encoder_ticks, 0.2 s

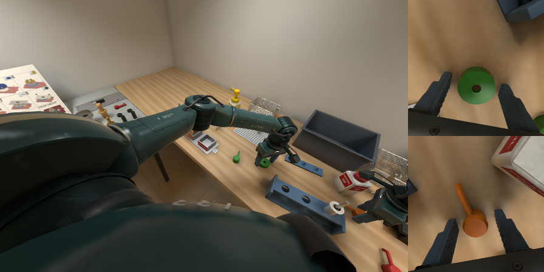R joints 81 51 -106 81 -92 66 -40, 500 -334 18, 0 0 -100, 95 -33 0, 50. L joints 74 4 -96 58 -99 75 -77, 526 3 15, -1 -1 -100, -73 68 0, 65. Torso joints 473. Base. Camera 96 44 540, 57 38 -73, 55 -83 0
2969,2630,837,2969,1003,2799,1592,50,2895,2097,950,2707,924,2907,1168,65,473,0,0,2048

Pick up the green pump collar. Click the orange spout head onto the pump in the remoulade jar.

2969,2631,837,2969,1002,2799,1593,50,2895,2097,951,2707,925,2907,1168,65,473,0,0,2048
